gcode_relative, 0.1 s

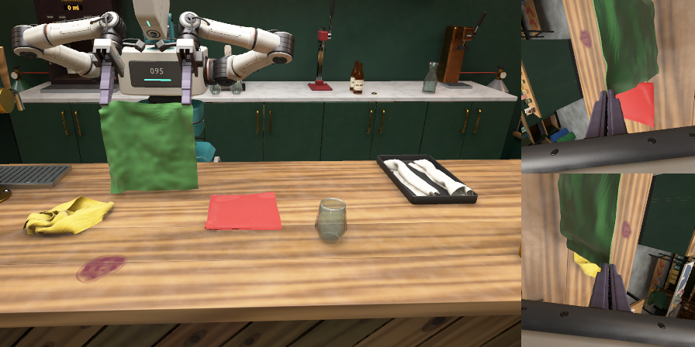R 512 -48 1208, 65 5 -76, 75 5 65, 2. L 495 179 1208, 65 4 -76, -76 -6 -65, 2. Base. Camera 1569 420 1463, -91 -2 -40, -3 100 1

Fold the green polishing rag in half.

T1 G91 G1 X-5.3 Y-0.4 Z-4.6 A-0.3 B1.5 C0.0 S0.8
T2 G91 G1 X-5.2 Y-0.8 Z-5.0 A-0.3 B1.3 C0.0 S1.1
